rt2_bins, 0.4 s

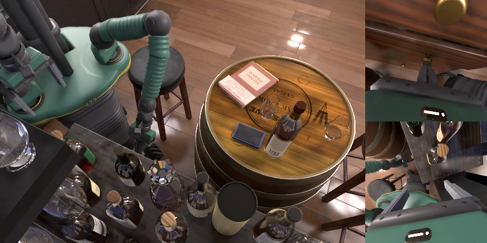R 359 -117 547, 0 0 -100, 31 -95 0, 110. L 455 34 56, 22 -52 -83, -92 -40 0, 3. Base. Camera 979 -86 1172, -41 30 -86, 64 77 -4

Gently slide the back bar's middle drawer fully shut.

0 128 128 128 128 128 128 0 134 115 128 128 128 128 240 128 128 128
